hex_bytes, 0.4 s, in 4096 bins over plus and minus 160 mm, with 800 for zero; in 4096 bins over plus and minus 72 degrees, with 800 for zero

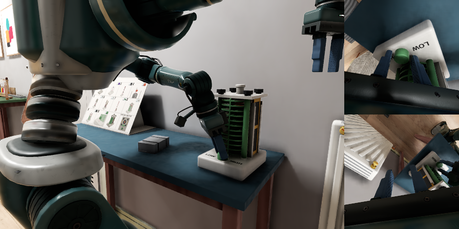R 357 -17 518, 0 100 0, -97 0 -25, 35. L 142 220 605, 35 94 2, -6 0 100, 40. Base. Camera 285, 0 18 98, 100 0 0

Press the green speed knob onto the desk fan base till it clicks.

800800800800800800AD89E69BB5C9800800800A2D800800800
